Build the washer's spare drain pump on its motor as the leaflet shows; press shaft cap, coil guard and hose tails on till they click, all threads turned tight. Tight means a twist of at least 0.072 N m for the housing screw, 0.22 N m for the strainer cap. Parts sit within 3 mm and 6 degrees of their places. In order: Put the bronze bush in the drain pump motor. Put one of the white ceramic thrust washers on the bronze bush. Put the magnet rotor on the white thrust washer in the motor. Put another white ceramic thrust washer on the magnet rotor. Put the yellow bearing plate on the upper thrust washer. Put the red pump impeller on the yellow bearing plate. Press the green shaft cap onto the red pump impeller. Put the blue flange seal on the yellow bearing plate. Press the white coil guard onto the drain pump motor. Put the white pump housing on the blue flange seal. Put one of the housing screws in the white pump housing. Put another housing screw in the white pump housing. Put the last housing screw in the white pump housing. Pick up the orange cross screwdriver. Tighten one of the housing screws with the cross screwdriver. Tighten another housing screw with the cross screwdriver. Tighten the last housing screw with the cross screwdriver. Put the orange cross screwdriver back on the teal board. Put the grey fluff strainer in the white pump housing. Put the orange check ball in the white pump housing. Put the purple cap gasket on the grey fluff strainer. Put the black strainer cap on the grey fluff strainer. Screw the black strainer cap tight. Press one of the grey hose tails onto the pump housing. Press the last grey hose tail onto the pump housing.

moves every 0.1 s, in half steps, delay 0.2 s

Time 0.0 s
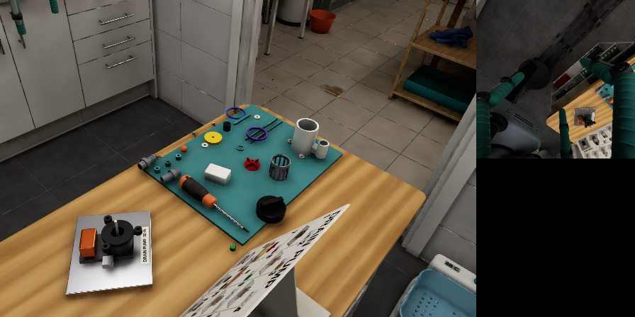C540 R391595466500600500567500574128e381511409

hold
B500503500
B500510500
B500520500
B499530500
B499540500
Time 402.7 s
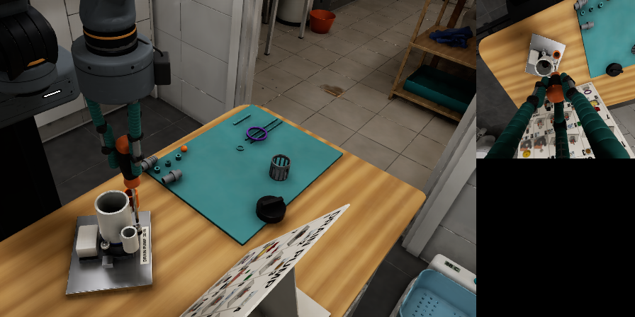C540 R467607368500600502532498595031e424506398

hold
hold
hold
hold
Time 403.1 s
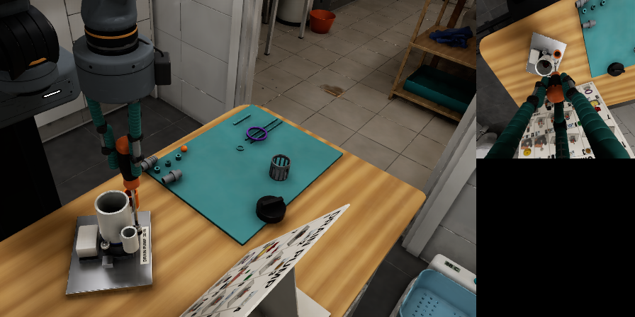C540 R466607368500600500532500595031e424506399

hold
R502500502
R502502502
R502504502
R500506500
R500506500
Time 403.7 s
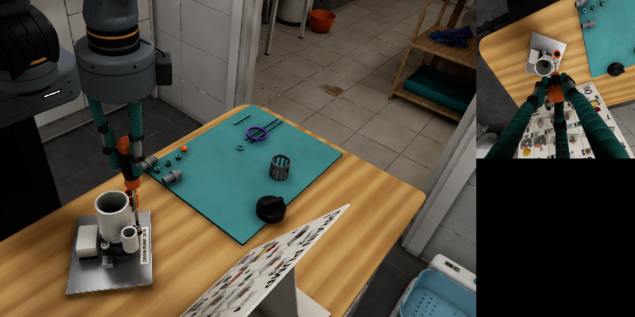C540 R467608369499600500532500595031e425506399

R500506500
R500500500
hold
hold
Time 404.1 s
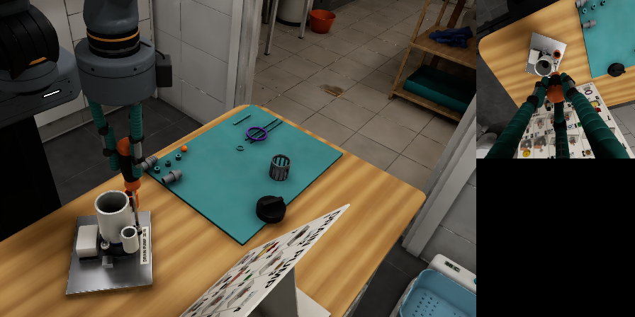C540 R467608369499600500532500595031e425506399

hold
hold
hold
R500502500
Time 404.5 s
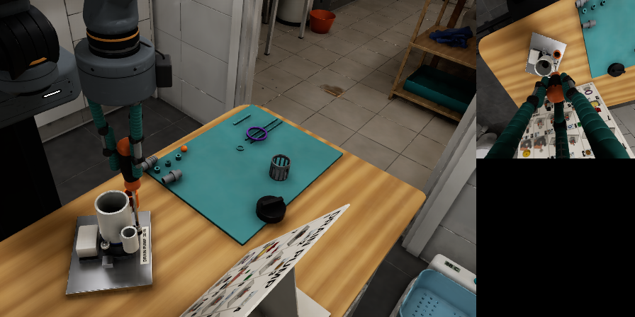C540 R466608369499600500532500595031e425506399

R500504500500504500500
R502504500500526500500
R502504500500548500500
R502504500500558500500
R502504500500562498500
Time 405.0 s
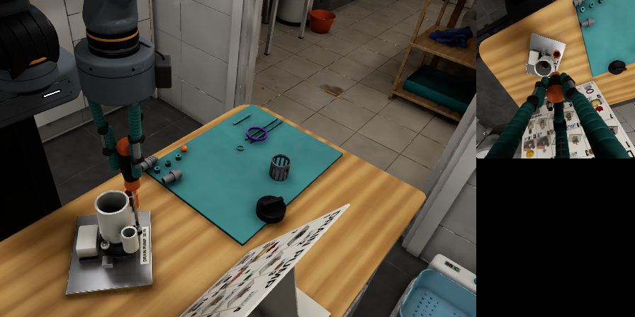C540 R467608369499600500540500592031e425506399

R502504500500562498500
R502504500500562500500
R502504500500562500500
R500502500500560498500
